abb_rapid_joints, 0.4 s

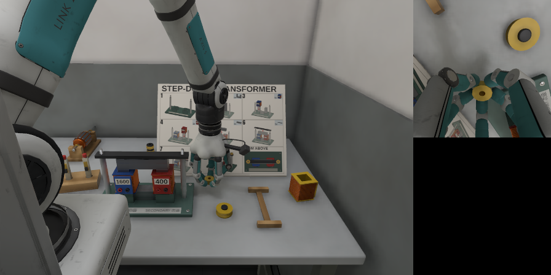R joints 32 30 117 0 33 -131, 457 -245 50, 0 0 -100, -17 99 0, 22, tips 0 -19 146, 18 -6 145, 12 15 146, -11 15 146, -18 -6 145. Torso joints 665. Base. Camera -178 -231 486, 90 -1 -43, 0 -100 1
MoveAbsJ [31.7,30.0,116.6,-0.3,33.4,-131.2], vmax, fine, tool0;
g_MoveTo 22.3;
Set_thumb [0.0,-19.3,145.7];
Set_index [18.0,-6.1,145.4];
Set_middle [11.6,15.4,145.6];
Set_ring [-11.4,15.2,145.7];
Set_little [-17.9,-6.0,145.5];
Set_torso [664.6];
Set_base [0.0,0.0,0.0];

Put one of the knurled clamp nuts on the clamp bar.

MoveAbsJ [31.7,28.8,116.6,-0.3,34.7,-131.3], vmax, fine, tool0;
g_MoveTo 7.7;
Set_thumb [0.0,-10.4,141.6];
Set_index [6.0,-2.1,139.4];
Set_middle [2.6,5.4,138.6];
Set_ring [-2.4,4.2,138.7];
Set_little [-5.9,-3.0,139.5];
